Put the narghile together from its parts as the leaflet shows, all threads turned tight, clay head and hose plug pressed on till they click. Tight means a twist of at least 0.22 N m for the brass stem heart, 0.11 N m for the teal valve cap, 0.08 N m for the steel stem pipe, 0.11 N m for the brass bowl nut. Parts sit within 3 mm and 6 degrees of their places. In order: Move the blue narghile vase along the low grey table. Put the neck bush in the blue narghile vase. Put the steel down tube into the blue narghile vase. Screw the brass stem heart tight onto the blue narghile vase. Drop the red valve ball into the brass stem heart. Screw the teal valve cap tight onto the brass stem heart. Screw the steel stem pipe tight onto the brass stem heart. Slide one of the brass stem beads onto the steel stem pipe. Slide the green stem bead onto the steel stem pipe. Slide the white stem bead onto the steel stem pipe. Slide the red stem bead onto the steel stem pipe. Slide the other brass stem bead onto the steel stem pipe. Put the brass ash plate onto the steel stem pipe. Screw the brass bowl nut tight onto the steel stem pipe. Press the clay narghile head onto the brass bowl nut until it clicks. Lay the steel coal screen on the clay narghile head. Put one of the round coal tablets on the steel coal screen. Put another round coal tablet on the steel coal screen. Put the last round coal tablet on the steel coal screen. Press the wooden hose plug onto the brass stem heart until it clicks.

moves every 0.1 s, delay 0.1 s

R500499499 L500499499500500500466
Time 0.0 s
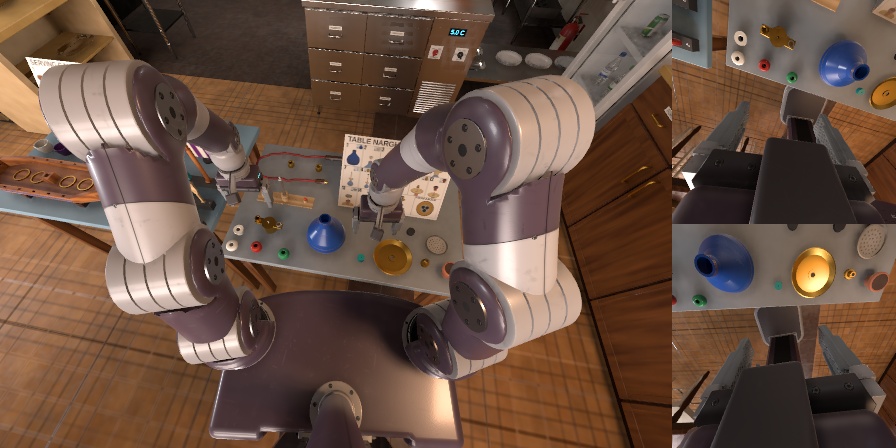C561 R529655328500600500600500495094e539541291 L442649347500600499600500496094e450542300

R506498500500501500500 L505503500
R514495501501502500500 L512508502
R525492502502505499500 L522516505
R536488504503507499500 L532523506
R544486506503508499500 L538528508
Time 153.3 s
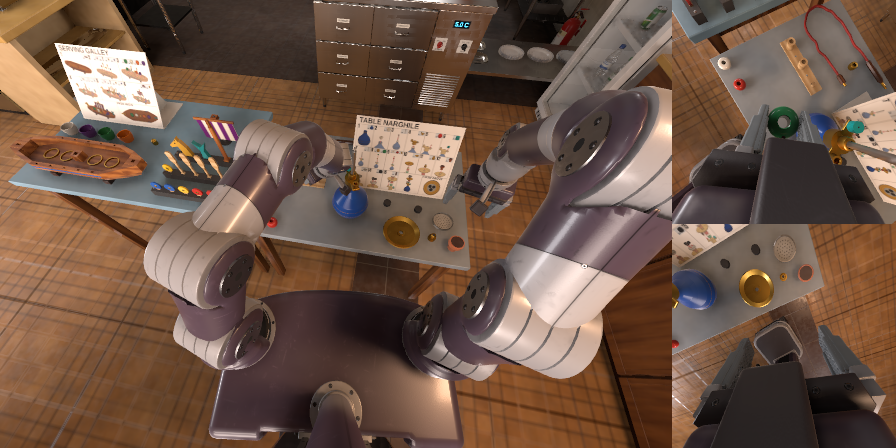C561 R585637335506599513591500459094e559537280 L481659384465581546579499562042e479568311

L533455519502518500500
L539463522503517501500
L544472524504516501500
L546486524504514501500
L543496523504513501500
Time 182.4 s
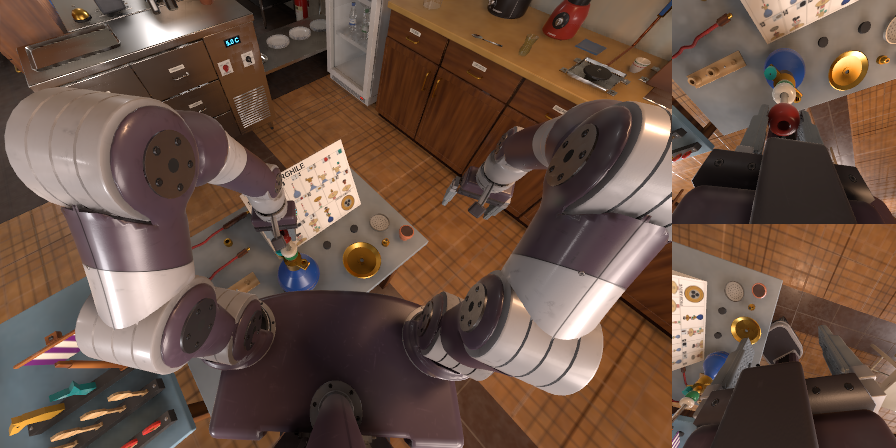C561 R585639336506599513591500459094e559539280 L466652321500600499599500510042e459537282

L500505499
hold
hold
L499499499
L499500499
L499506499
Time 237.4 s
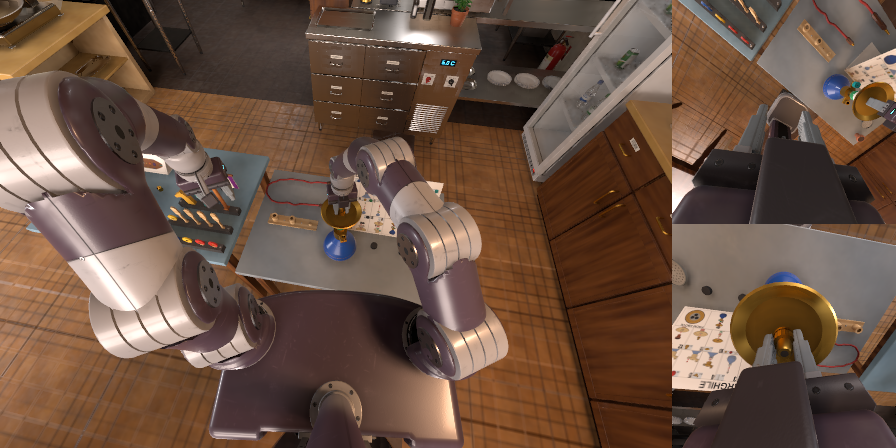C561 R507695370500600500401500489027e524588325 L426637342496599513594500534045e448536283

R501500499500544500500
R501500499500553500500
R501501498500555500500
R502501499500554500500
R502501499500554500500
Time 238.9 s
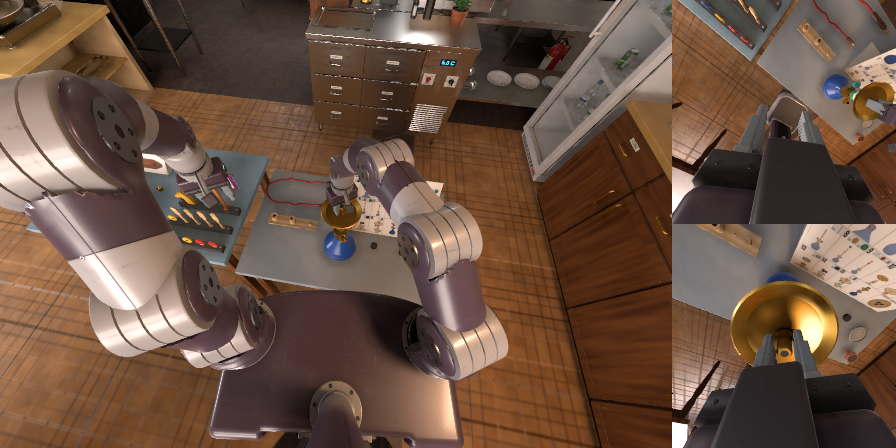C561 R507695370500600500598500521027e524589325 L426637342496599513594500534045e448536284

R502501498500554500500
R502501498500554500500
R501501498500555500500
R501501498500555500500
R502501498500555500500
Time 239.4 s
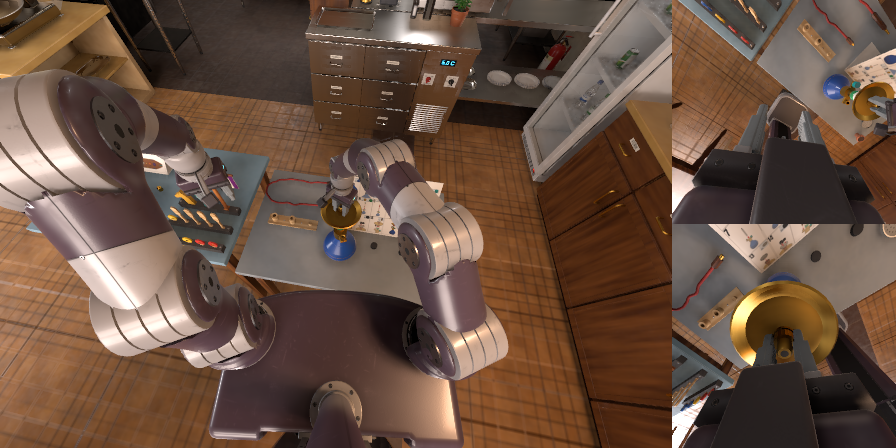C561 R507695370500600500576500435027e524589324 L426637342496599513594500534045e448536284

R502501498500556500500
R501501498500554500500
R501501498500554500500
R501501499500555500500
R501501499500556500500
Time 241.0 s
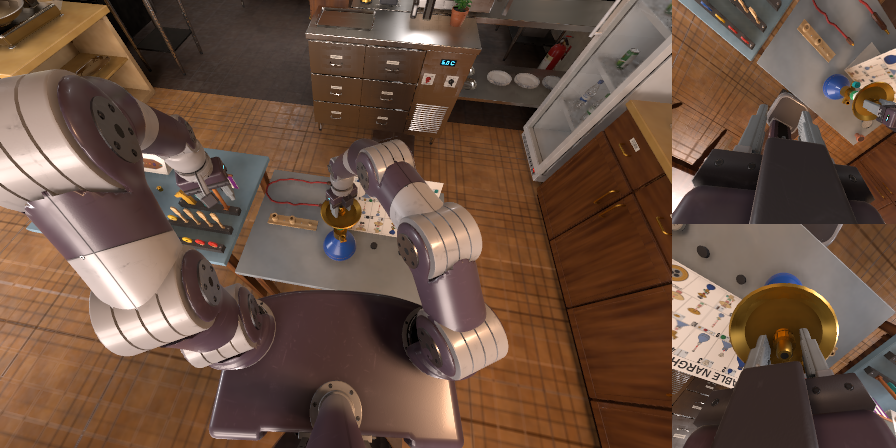C561 R507696370500600500416500446044e524589324 L426637342496599513594500534045e447536284

R500497499500465500500
R500497499500450500500
R501498499500445500500
R501499499500445500500
R501499499500445500500
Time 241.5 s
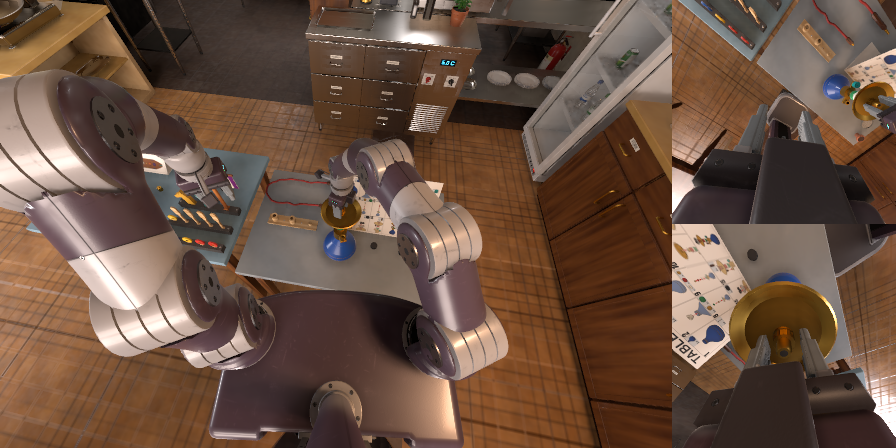C561 R507695370501600500466500406044e524589324 L426637342496599513594500534045e448536284

R501499498500444500500
R501499498500445500500
R501500499499446500500
R501500499499446500500
R501499499500445500500
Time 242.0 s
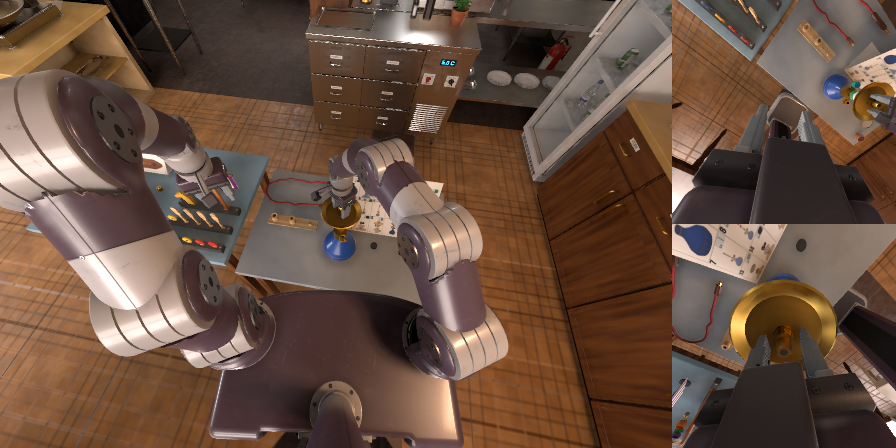C561 R507695370501600500564500423044e523589324 L426637342496599513594500534045e447536284

R501499499500445500500
R501499499500445500500
R501499499500445500500
R501499499500445500500
R501499499499445500500
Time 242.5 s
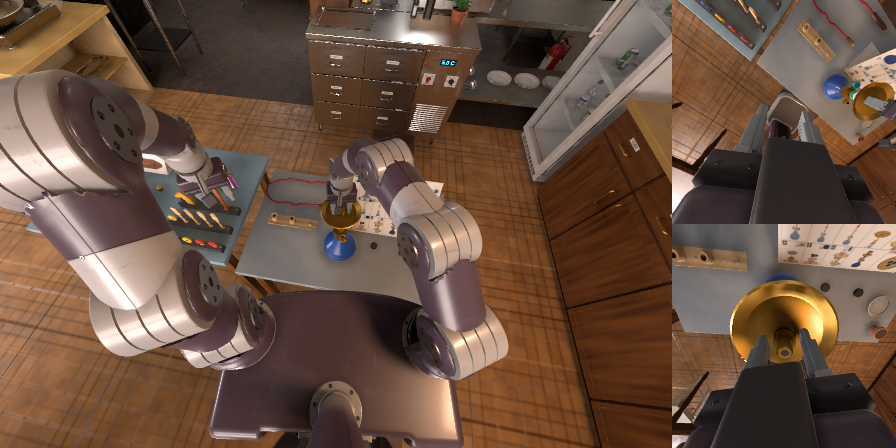C561 R507695370500600500596500528044e524588324 L426637342496599513594500534045e447536284

R501499499500445500500
R501499499500445500500
R501499498500446500500
R500499499500446500500
R501499499500445500500
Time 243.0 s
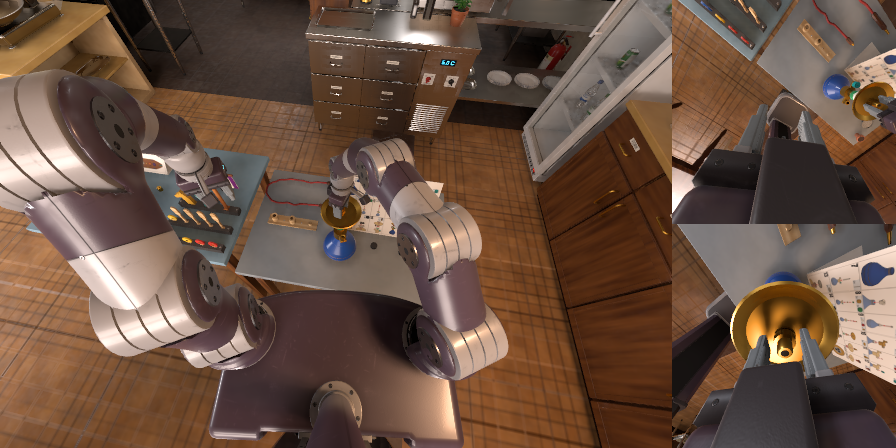C561 R507695370500600500524500597044e524589325 L426637342496599513594500534045e447536284

R501499499500446500500
R501499499500445500500
R501499499500446500500
R501499499500446500500
R501499499500445500500
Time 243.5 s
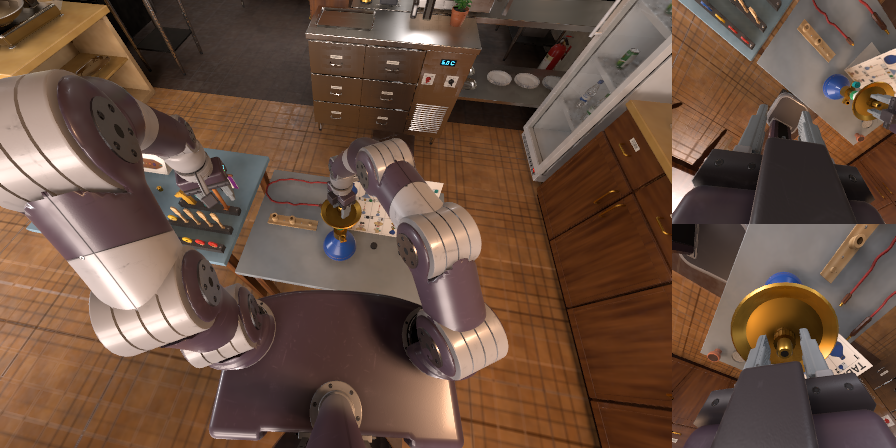C561 R507695370500600500429500570044e523589325 L426637342496599513594500534045e447536284

R501499499500444500500
R501500498500445501500
R501500498500458501500
R501499499500480500500
R501499499500495500500
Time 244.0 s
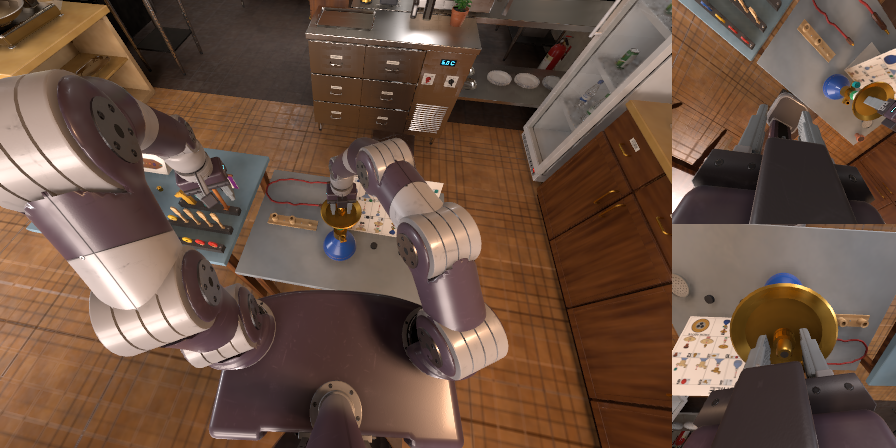C561 R507695370500600500400500491044e524588325 L426637342496599513594500534045e448536284

R501499499
hold
hold
R501499500
R501499500501500500460
R501499499501500500460
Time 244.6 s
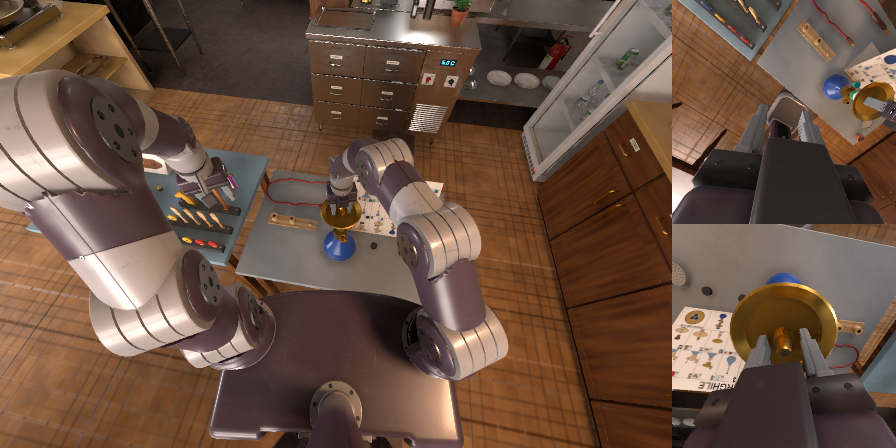C561 R507695370500600500401500486043e524588325 L426637342496599513594500534045e447536284

R501499498500500500470
hold
R502499499500513500500
R501500499500535500500
R501500499500550500500
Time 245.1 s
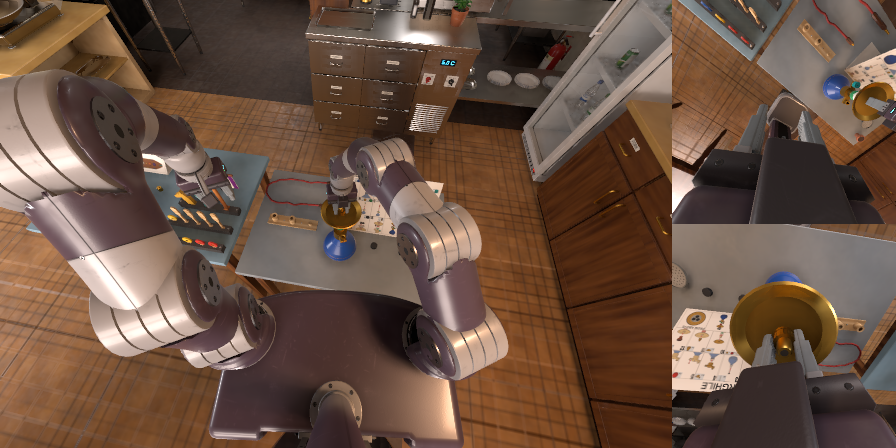C561 R507695370500600500400500494029e524588325 L426637342496599513594500534045e448536284

R501501498500554500500
R501501499500554500500
R501501499500555500500
R501501499501555500500
R501501499501555500500
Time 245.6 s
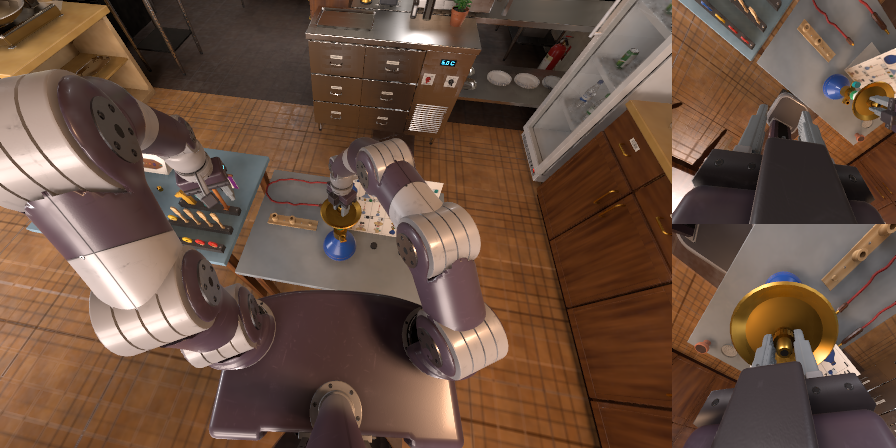C561 R507695371500600500441500581029e524589325 L426637342496599513594500534045e447536284

R501501499500555500500
R501501499500554500500
R501501499501555500500
R501501499501555500500
R501501499501555500500
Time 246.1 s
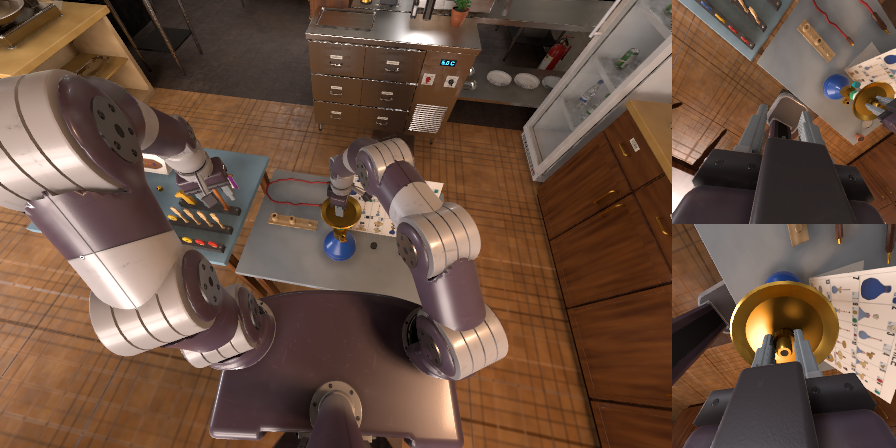C561 R507695370500600500539500592029e524589325 L426637342496599513594500534045e447536284

R501501500501554500500
R501501500501555500500
R501501499501555500500
R501501500500555500500
R501501500500555500500
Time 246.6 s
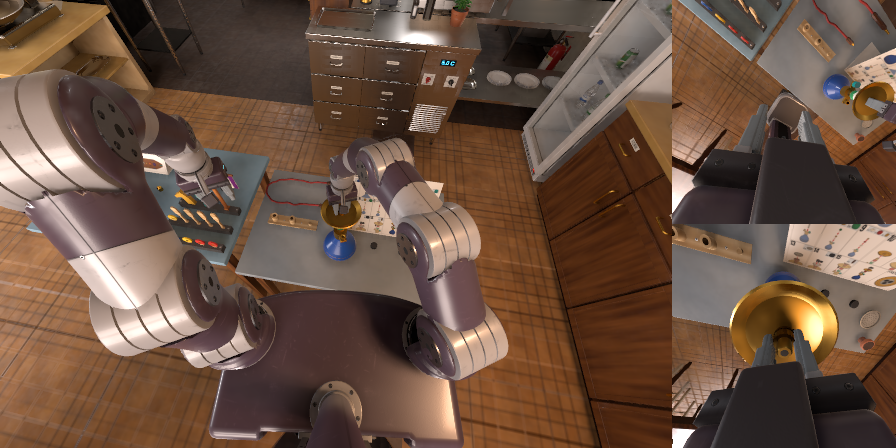C561 R507695370500600500600500502029e524589325 L426637342496599513594500534045e448536284

R501501499501555500500
R502501499501554500500
R502501500500554500500
R502501499500555500500
R502501499501555500500
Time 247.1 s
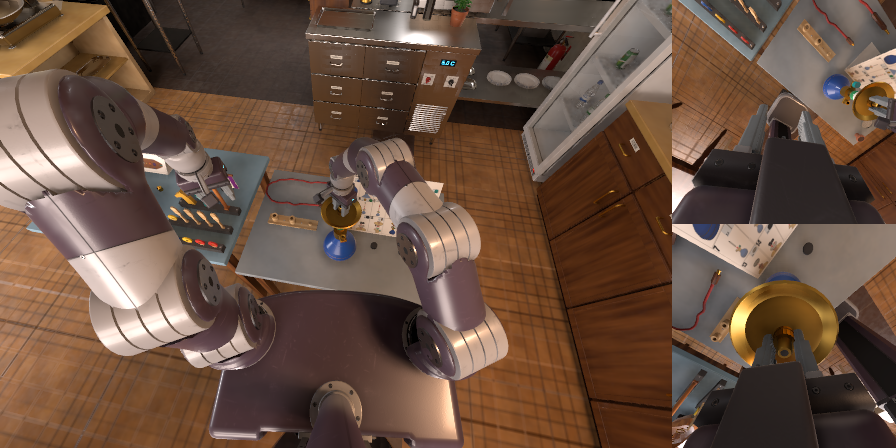C561 R507695371500600500560500420029e524589325 L426637342496599513594500534045e448536284

R502501499500555500500
R502501499500555500500
R502501499501555500500
R502501499500555500500
R502501499500555500500
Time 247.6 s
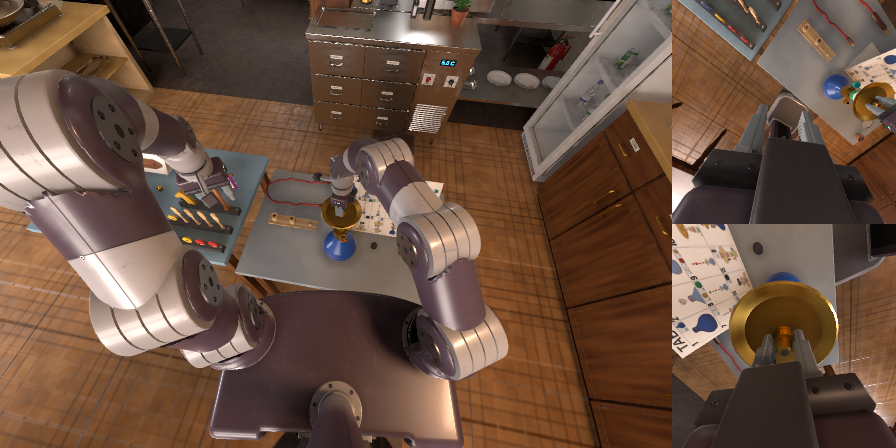C561 R507696370500600500462500408029e524589325 L427637342496599513594500534045e448536284

R502501499500543499500
R502501499500521499500
hold
hold
R502501499501499500515
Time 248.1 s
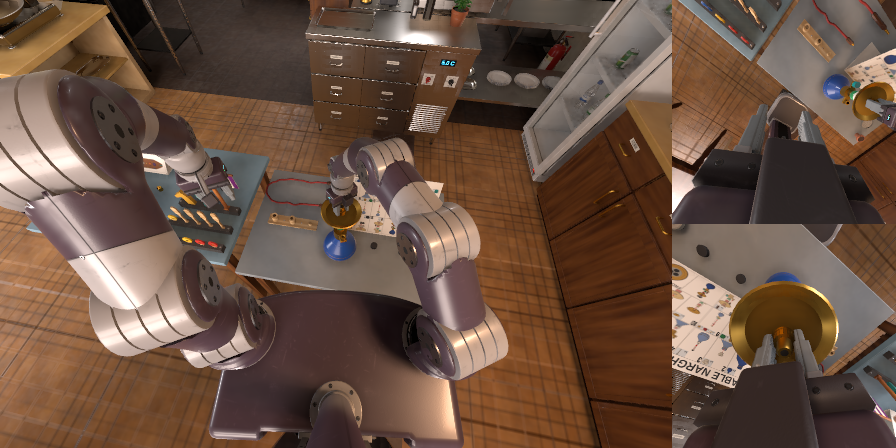C561 R507696371500600500416500446029e524589325 L426637342496599513594500534045e448536284

hold
R501500499
hold
R500498498500496500500
R500498498500476500500
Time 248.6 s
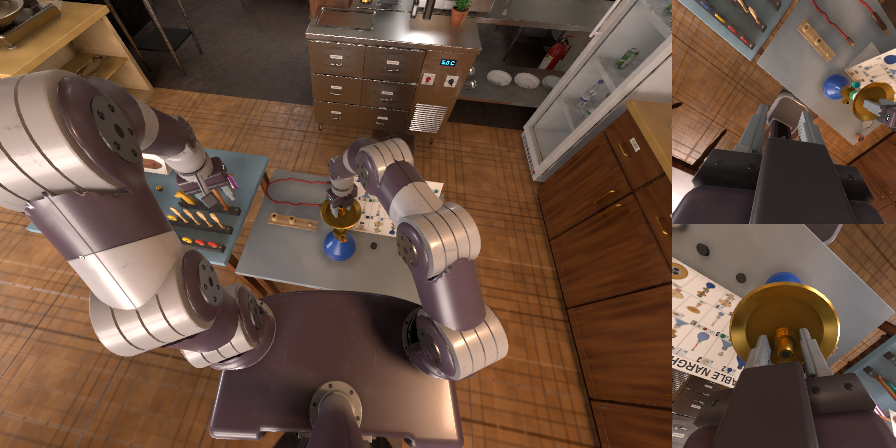C561 R507696370500600500416500445044e524589325 L426637342496599513594500534045e447536284

R500498499500455500500
R500498499500445500500
R501498499500443500500
R501499499500444500500
R501499499500443500500
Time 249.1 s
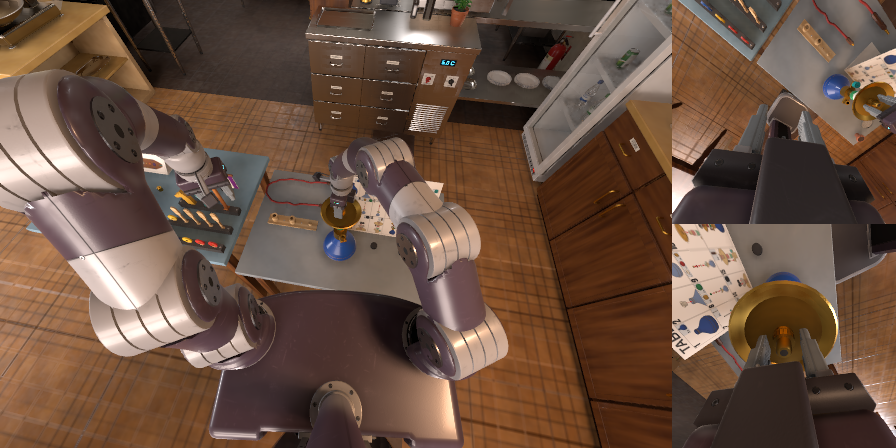C561 R507695370500600500479500402044e523588325 L426637342496599513594500534045e448536284

R501499499500443500500
R501499499500443500500
R501499499500443500500
R501499499500444500500
R501499499500444500500
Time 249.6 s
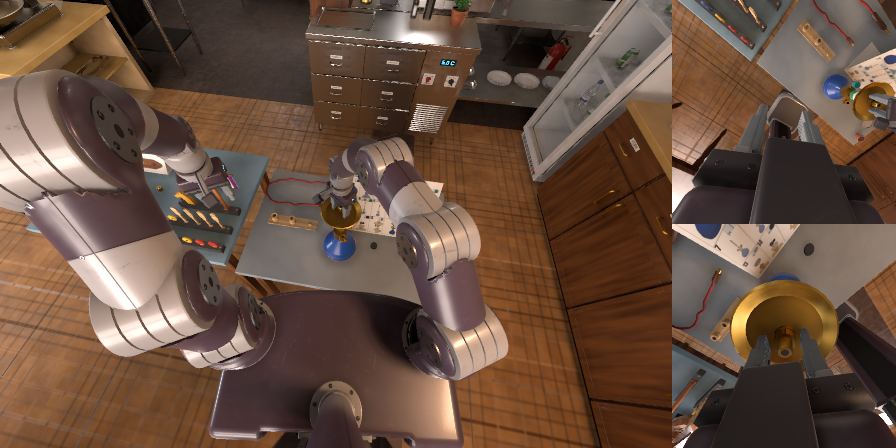C561 R507695370500600500583500444044e523588325 L426637342496599513594500534045e447536284

R501500499500443500500
R501500499500443500500
R501499499500443500500e501504498 Le500500502
R501499498500444500500
R501499498500443500500
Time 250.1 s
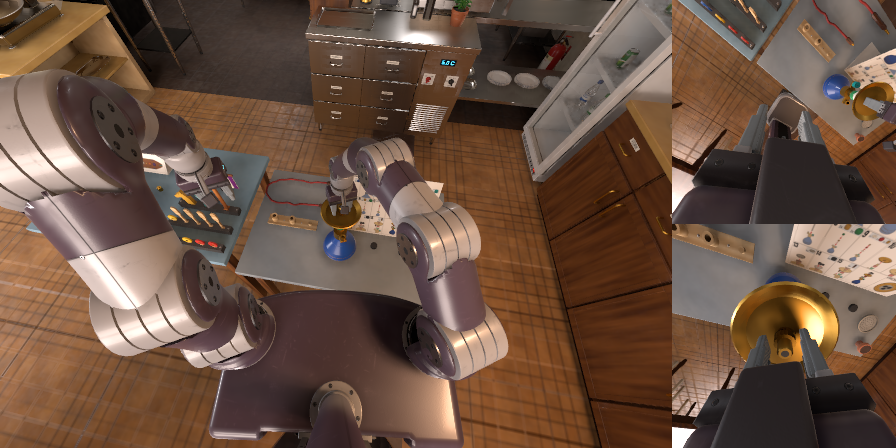C561 R507696370500600500588500547044e524589324 L426637342496599513594500534045e447536284

R501499499500443499500
R501499499500447499500
R501499499500468500500
R501499499500489500500
hold
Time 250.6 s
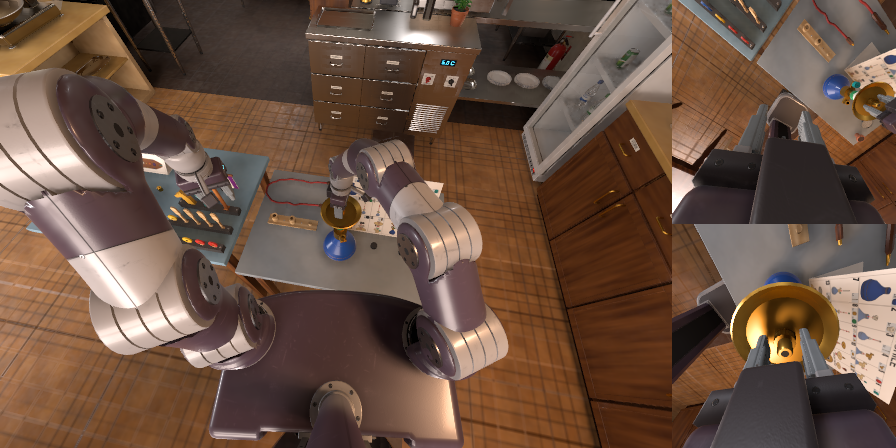C561 R507696370500600500525500597044e524589324 L426637342496599513594500534045e448536284

hold
R501499499500501500460
R501499499500501500460
R501499499500500500460
hold
hold
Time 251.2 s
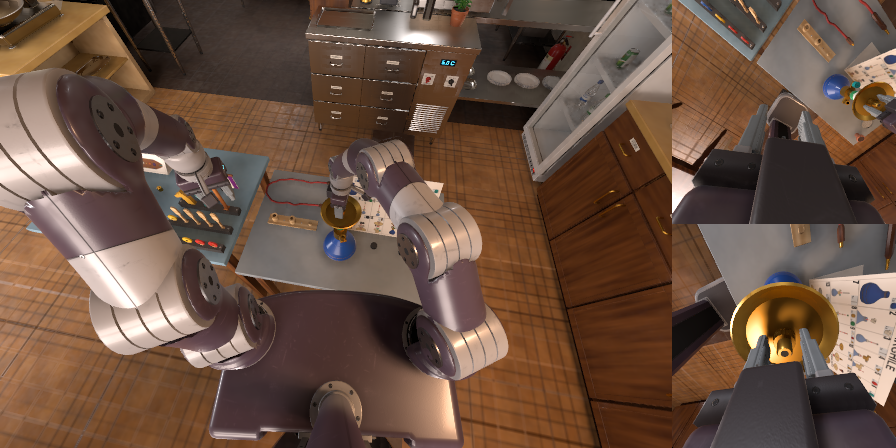C561 R507695370501600500525500597044e524589324 L426637342496599513594500534045e447536284

hold
R501499499500500501490
R501499499500500501490
R501499499500504500490
R501500499501522500500
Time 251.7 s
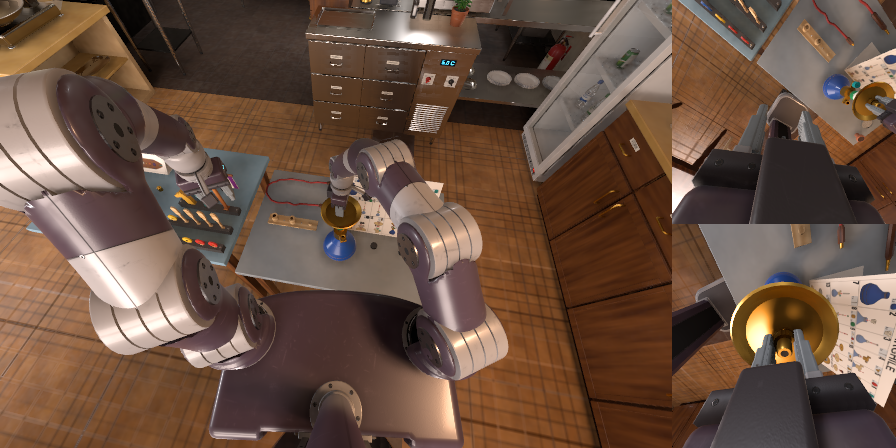C561 R507695370500600500525500597029e524589324 L426637342496599513594500534045e447536284

R501500499501541500500
R501500499500549500500
R501501499500551500500
R501501498500552500500
R501501498500551500500
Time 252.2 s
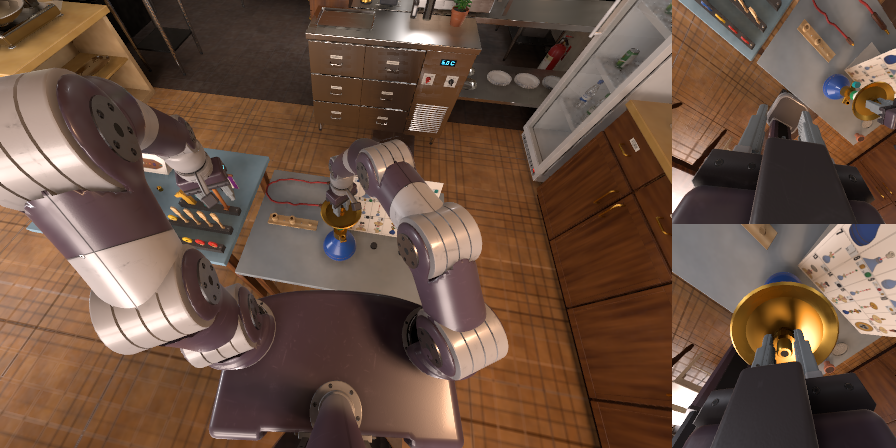C561 R507696370500600500582500557029e524589325 L426637342496599513594500534045e447536284

R501501499500551500500
R501501498500552500500
R501501498500552500500
R501501498500551500500
R501501498500552500500
